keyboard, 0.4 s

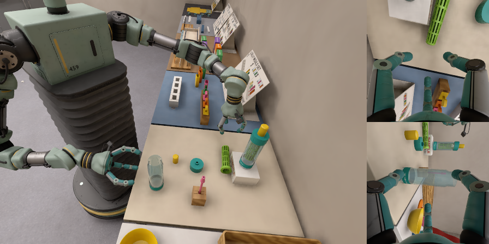R -147 626 399, 99 17 -2, 14 -85 -50, 107, tips 0 -62 146, 53 31 147, -53 31 147. L 252 596 610, 10 99 -5, -80 5 -60, 71, tips 0 44 146, 37 -22 146, -37 -22 146. Base. Camera 1511, 5 68 73, 100 -7 0

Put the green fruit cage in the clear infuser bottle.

L> a9 f39 s38 k5 q10 l6
